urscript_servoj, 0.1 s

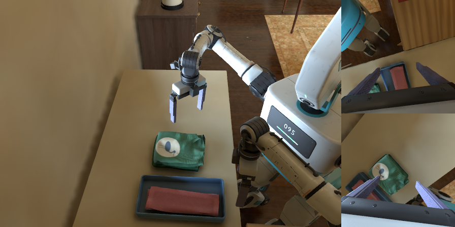R joints 148 66 -121 114 116 -100 -52, 369 -325 961, 7 0 -100, -99 -11 -7, 128. L joints 114 20 -85 101 111 -101 43, 384 52 951, 7 6 -100, 65 76 9, 128. Torso joints 207. Base. Camera 778 371 1790, -30 -63 -72, -88 47 -5
servoj([2.5820, 1.1596, -2.1120, 1.9977, 2.0246, -1.7385, -0.9022]) # right
rq_move(0) # right
servoj([1.9971, 0.3488, -1.4765, 1.7702, 1.9437, -1.7700, 0.7509]) # left
rq_move(0) # left
set_torso([0.207])
set_base([0.000, 0.000, 0.0000])

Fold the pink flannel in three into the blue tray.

servoj([2.6535, 1.2937, -2.1014, 2.0746, 2.0438, -1.8779, -0.7697]) # right
servoj([1.9934, 0.3884, -1.4678, 1.7957, 1.9569, -1.7856, 0.7314]) # left
